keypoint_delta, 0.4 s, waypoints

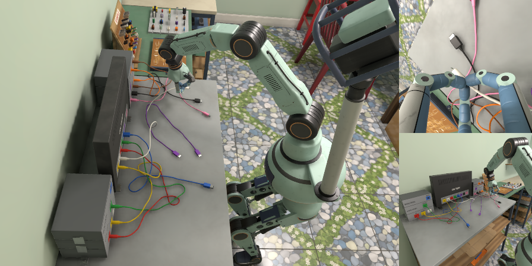R 23 1047 1254, 26 95 19, -92 30 -26, 1, tips 0 -7 130, 9 3 133, -9 3 133. Base. Camera 1123, 7 73 68, 100 -9 0

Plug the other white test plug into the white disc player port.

R516489439465515469471506479t500503498i488495492m512495491 B500500500
